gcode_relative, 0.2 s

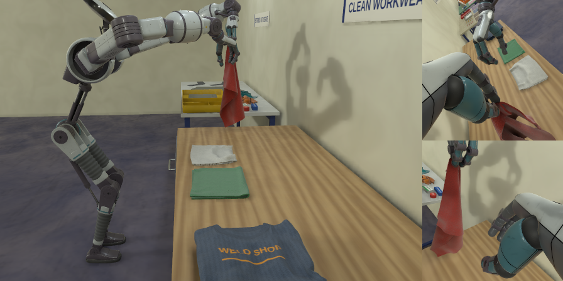R 782 -203 1257, 3 31 -95, 85 49 19, 42, tips 22 27 153, 30 89 155, 6 89 154. L 835 32 1340, 0 -3 -100, 0 100 -3, 0, tips 20 -49 154, 30 -69 155, 6 -67 156. Base. Camera 544 -2194 1417, 7 95 -29, 100 -8 0

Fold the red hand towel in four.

T1 G91 G1 X-4.9 Y-1.7 Z-4.8 A1.5 B1.2 C-5.3 S42.0
